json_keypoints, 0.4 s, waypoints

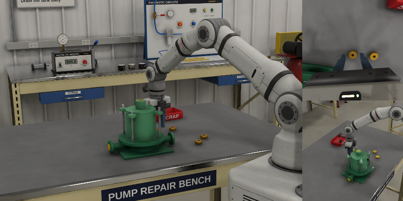R 736 -49 34, 0 0 -100, -7 -100 0, 46. Camera -557 1069 544, 74 -63 -23, -65 -76 -2
{"arm": {"points": [736.1, -49.3, 153.9, 738.4, -16.6, 33.9, 734.1, -82.1, 34.0]}}

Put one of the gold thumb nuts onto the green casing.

{"arm": {"points": [737.3, -49.6, 138.1, 739.4, -16.9, 18.1, 735.1, -82.5, 18.1]}}
